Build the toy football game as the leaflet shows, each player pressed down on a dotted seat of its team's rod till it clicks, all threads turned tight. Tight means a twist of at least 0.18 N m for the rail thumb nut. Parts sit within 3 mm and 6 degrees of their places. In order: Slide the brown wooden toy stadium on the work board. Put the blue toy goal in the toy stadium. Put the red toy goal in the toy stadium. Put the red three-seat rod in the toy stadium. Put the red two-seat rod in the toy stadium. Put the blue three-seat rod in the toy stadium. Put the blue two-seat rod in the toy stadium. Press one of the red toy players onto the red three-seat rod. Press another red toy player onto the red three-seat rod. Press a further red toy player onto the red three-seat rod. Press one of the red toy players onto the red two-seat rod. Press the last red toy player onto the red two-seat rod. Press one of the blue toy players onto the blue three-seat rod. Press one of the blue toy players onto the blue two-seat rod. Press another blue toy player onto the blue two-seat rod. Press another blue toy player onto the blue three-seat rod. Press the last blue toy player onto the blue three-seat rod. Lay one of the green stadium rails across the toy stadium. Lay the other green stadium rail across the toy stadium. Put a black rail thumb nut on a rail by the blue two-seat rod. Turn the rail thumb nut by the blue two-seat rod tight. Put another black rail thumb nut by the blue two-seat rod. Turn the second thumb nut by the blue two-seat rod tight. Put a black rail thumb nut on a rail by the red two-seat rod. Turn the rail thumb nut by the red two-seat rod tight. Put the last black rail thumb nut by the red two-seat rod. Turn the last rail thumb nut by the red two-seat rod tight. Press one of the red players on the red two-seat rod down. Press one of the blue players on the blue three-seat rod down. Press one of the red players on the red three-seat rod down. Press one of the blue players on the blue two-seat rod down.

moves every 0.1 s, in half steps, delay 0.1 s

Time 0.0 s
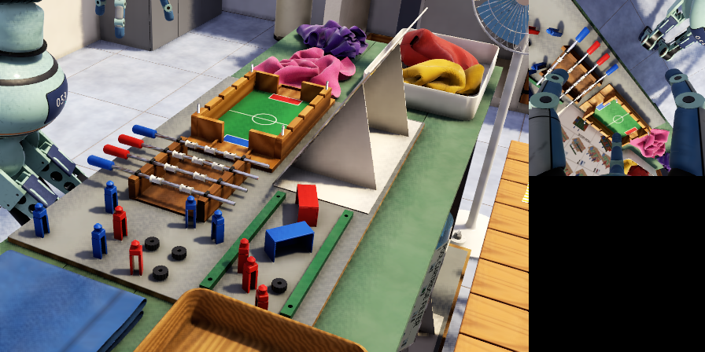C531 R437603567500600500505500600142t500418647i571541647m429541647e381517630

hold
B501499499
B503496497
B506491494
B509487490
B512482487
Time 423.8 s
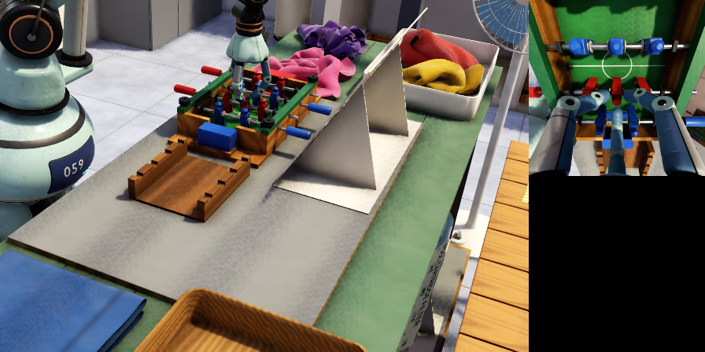C531 R496656600499600500560501420022t500482647i516509646m483510646e442530574

Rt500505500i496498500m504498500
Rt500504501
Rt500503501i498499501m502499501
Rt500503500i497498500m503498500
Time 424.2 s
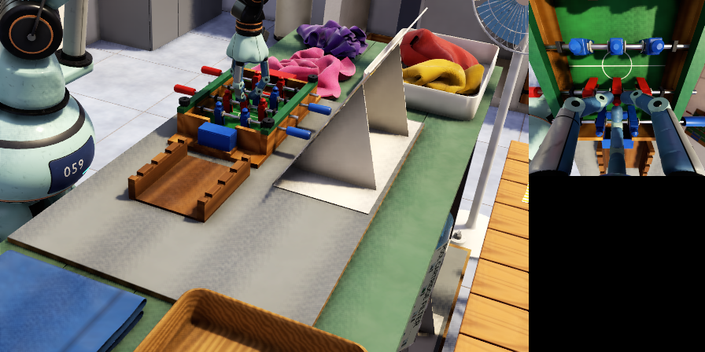C531 R496656600499600500560501420013t500486647i512507646m487507646e442530574

Rt500503498i497498498m503498498
Rt500505497i495497496m506496496
Rt500505497i494496496m507496496
Ri493496496
R502500502
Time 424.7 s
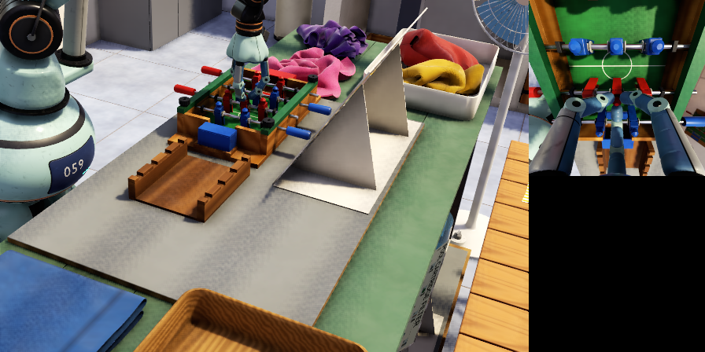C531 R496656600499600500560500420011t500487646i512507646m489507646e442530574

hold
R502498504t500505497
R502498504i492496496
Rt500506497
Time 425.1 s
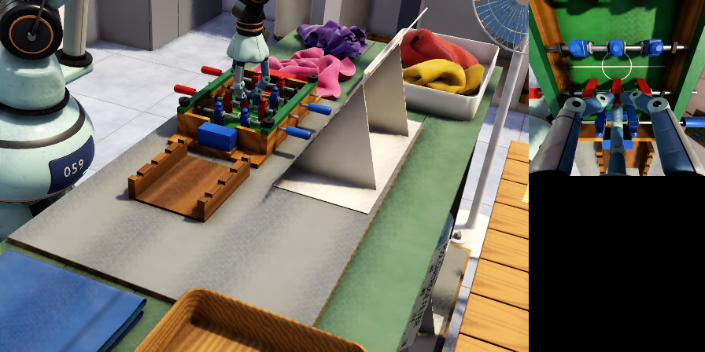C531 R497656601499600500559500420010t500487646i512507646m489507646e442530574

Ri493495496
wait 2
Rt500503499i496497498m504498498
Rt500500499i499500500m501500500
Rt500498500i502501500m498501500
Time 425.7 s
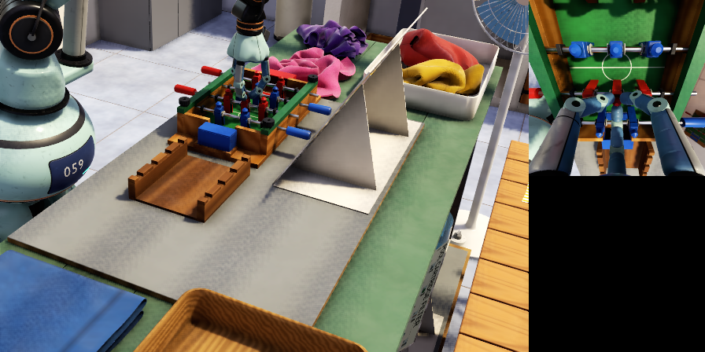C531 R497656601499600500560500420010t500487646i512507646m489507646e442530574

Rt500497500i503502500m497502500
hold
Rt500498500
Rt500498500m498501500
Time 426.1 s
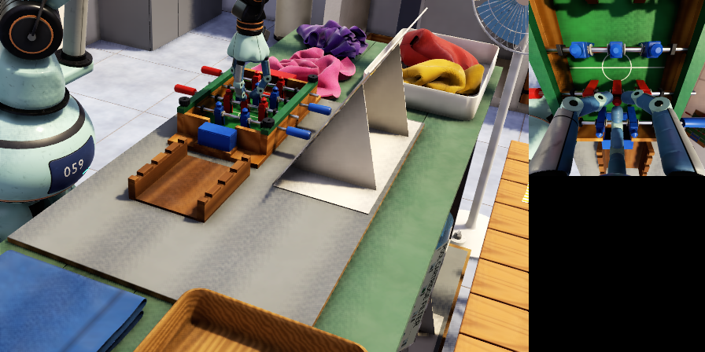C531 R497656601499600500560500420016t500484646i514508646m486508646e442530574

Ri501500501m499500501
R502500502m499500501
R502500504t500499501
R502500504
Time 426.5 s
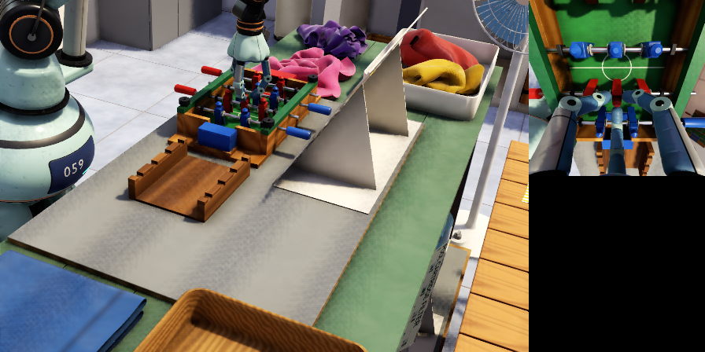C531 R497656601499600500560500420020t500482646i516509647m485509647e443531574

R502500504
hold
R500500502
hold
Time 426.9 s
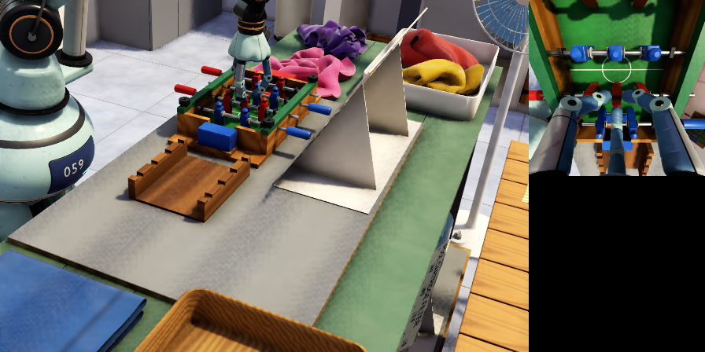C531 R497656602499600500560500420020t500482647i516509647m484509647e443531575

hold
R498500498t500497500i503502500m497502500
R496496494
R493474491m498501500
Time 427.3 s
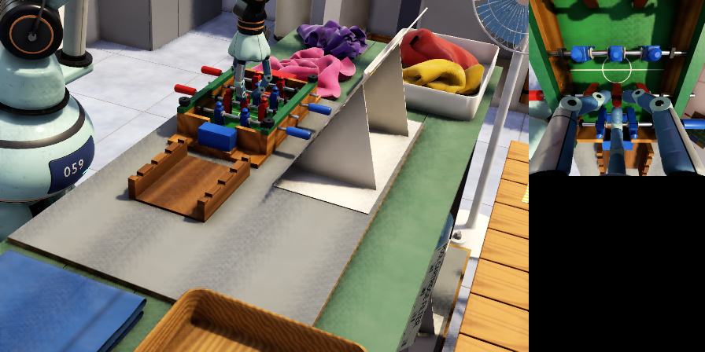C531 R497656602499600500560500420021t500481647i516509647m484509647e443531575

R485454485
R459460461
R432482437
R434508439
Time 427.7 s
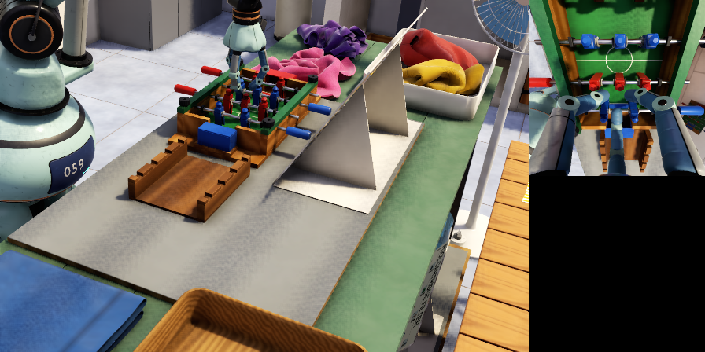C531 R493649597500600500560500420026t500479647i518511647m482510647e435526571

R449528454
R475536478
R492534493
R498522500
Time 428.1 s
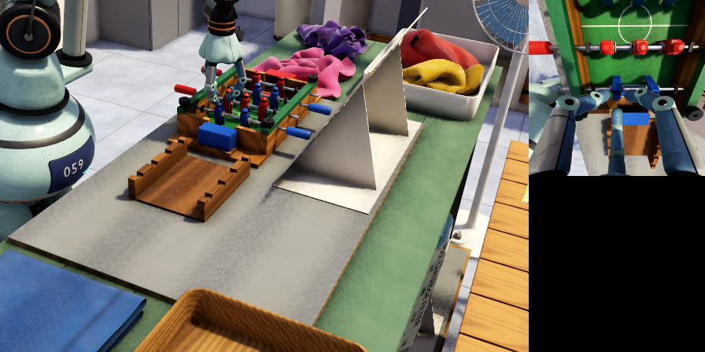C531 R482653588500600501560501420026t500479647i519511647m482510647e431523566

R500508500
hold
hold
Rt500506500i495497500m505497500
hold
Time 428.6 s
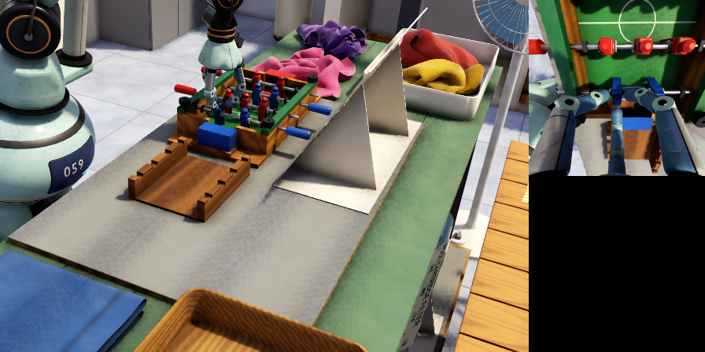C531 R482656587499600500560501420026t500479647i518511647m482510647e433524567

Rt500506500i495497500m505497500
Rt500506500i495497500m505497500
Rt500503499i497498499m503498499
Rt500506497i493496496m507496496
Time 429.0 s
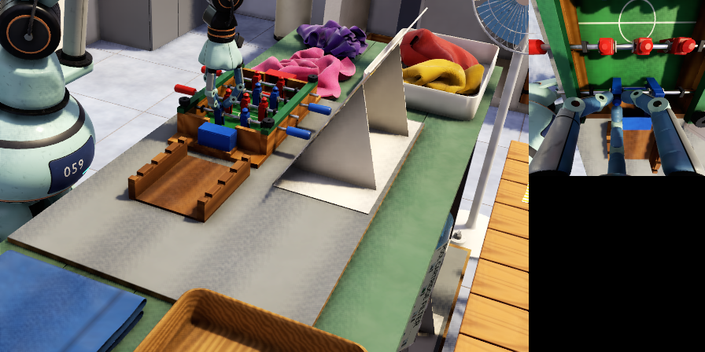C531 R482656587499600500560501420013t500486647i513508647m487507647e433524567

Rt500506496i492495495m508495495
Rt500506497
hold
Rm506497497
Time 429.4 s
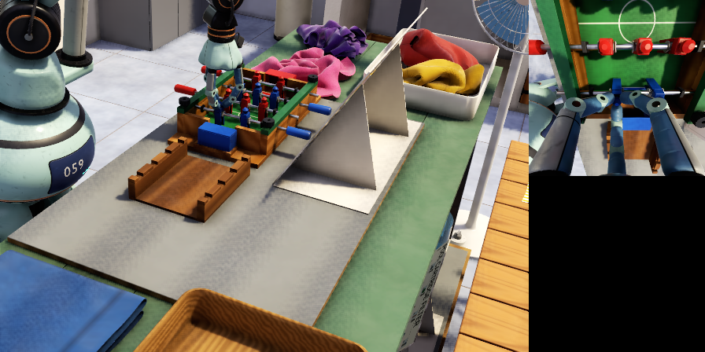C531 R482656588499600500560501420010t500487646i512507646m489506646e433524567

R500500500
R502500502
R504500504
hold
R502498502
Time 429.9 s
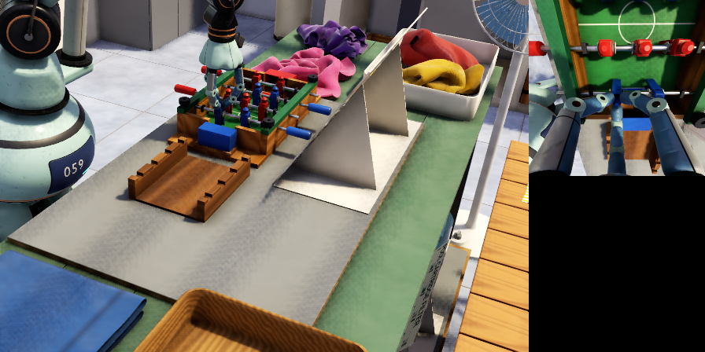C531 R482656588499600500560500420010t500487646i512507646m489506646e433524567

hold
R500500502
hold
hold
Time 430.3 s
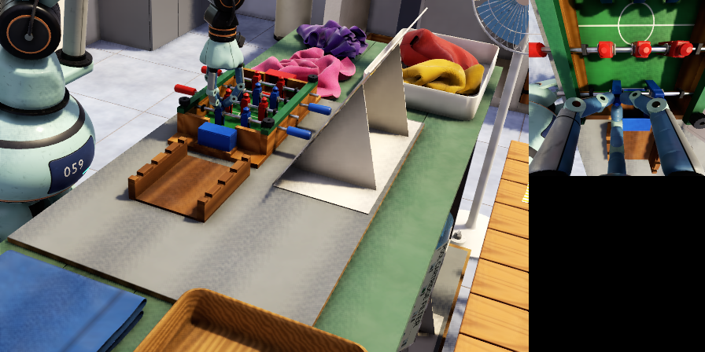C531 R482656588499600500560500420010t500487646i511507646m489506646e433524567

hold
Rt500503499i497497498m503498499
Rt500499500i499500500m501500500
Rt500498500i502501500m498501500
Rt500496500i504502500m496502500
hold
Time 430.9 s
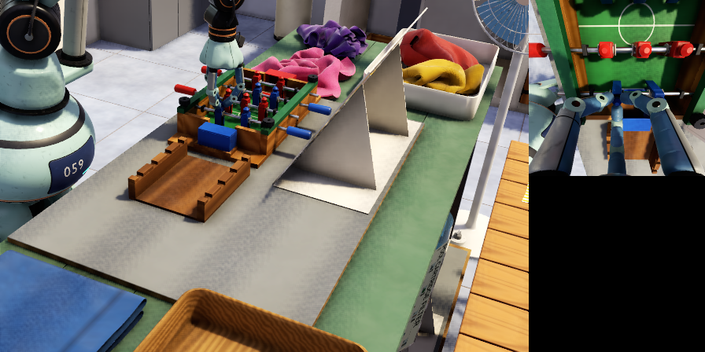C531 R482656588499600500560500420012t500486647i512508647m488507646e433524567

hold
Rt500498500
Rm499501500
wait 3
R502500502
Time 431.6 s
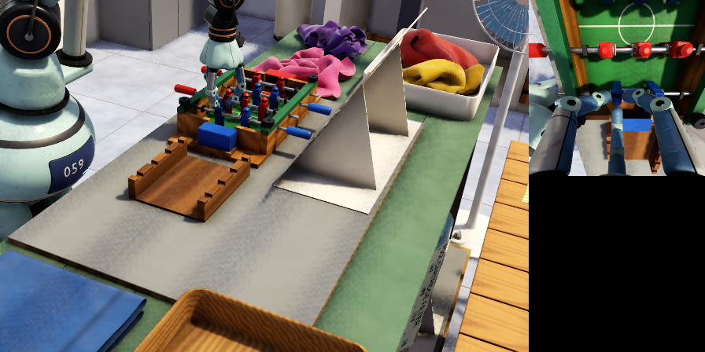C531 R482656588499600500560501420020t500482646i515509647m484509646e433524567

R504500504
R502500504
R502500504
hold
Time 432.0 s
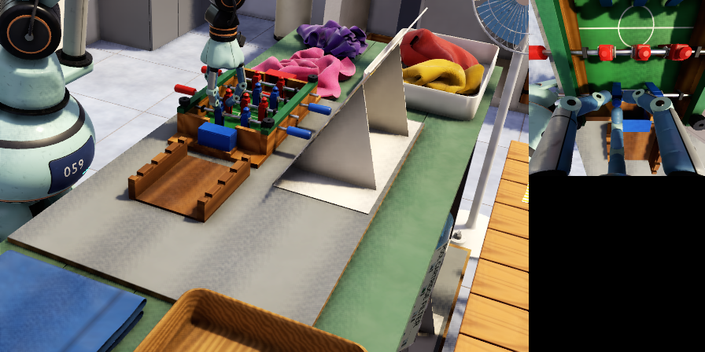C531 R483656589499600500560501420021t500482646i515509647m484509646e433524568

R500500500
hold
hold
R498500498t500488500i511506500m489506500
R498496494
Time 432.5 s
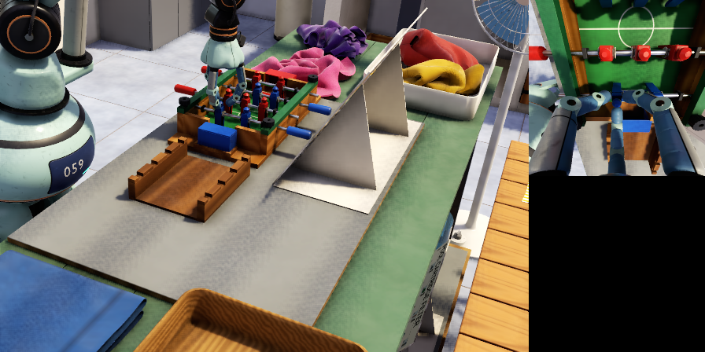C531 R483656589499600500560501420021t500481646i516509647m484509646e433524568

R498478496
R498456498
R498434500
R500420500
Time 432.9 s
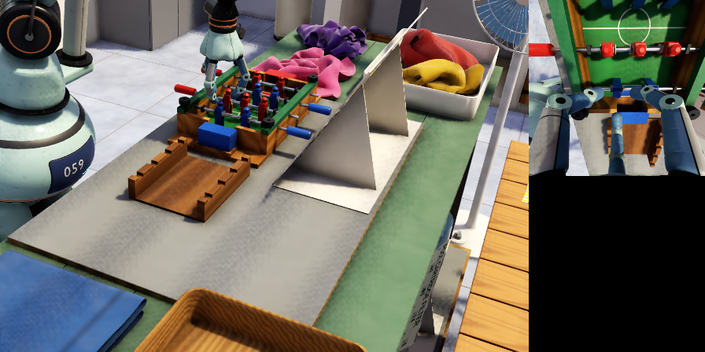C531 R482649588500600500559500420044t500470646i526515647m474515646e429522566

R500414500500500500500
R498416500
R500416500
R500420500
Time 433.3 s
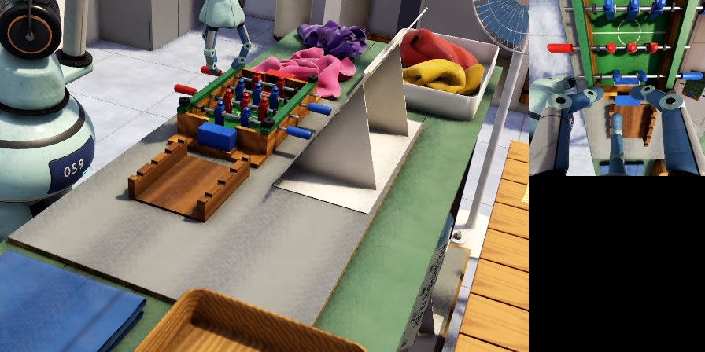C531 R482630588500600500559500420045t500470646i526515647m473515646e417517563

R500438500
R500454500
R500476500
hold
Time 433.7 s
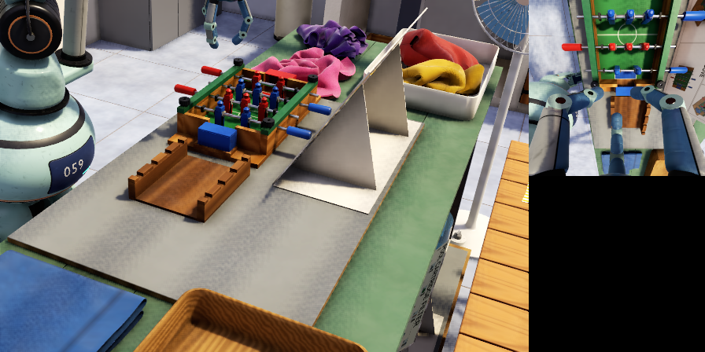C531 R482618588500600500559500420045t500470646i526515647m473515646e410515560

hold
hold
hold
hold
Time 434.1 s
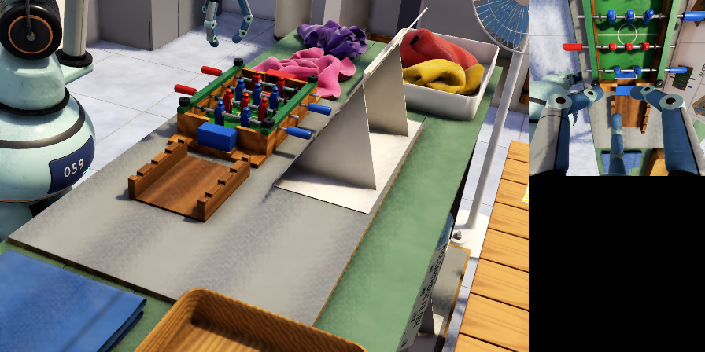C531 R482618588500600500559500420045t500470646i526515647m473515646e410515560

hold
hold
hold
hold
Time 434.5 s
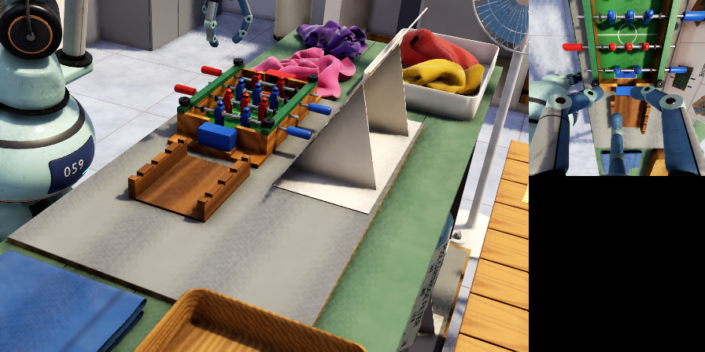C531 R482618588500600500559500420045t500470646i526515647m473515646e410515560

done
